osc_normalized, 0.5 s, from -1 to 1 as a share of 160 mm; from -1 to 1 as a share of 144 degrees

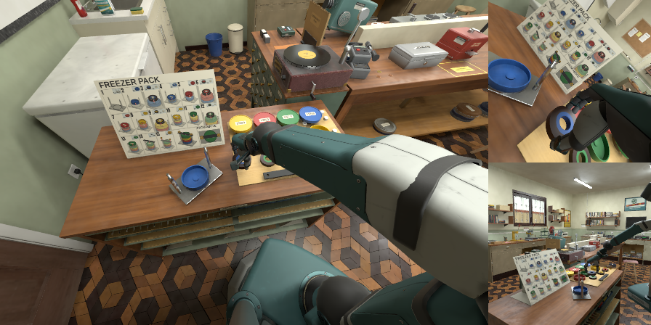R 304 391 928, 0 0 -100, 55 83 1, 61, tips 16 7 125, 21 83 126, 4 83 125. Base. Head 30 56. Camera 2 208 1421, 49 28 -83, 49 -87 0

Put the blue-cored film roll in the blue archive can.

[-0.305, 0.424, 0.419, -0.002, 0.000, 0.062, 0.03, 0.000, 0.000, 0.000, 0.000, 0.000, 0.000, 0.000, 0.000, 0.000, 0.000, 0.000, 0.000, 0.000, 0.000]
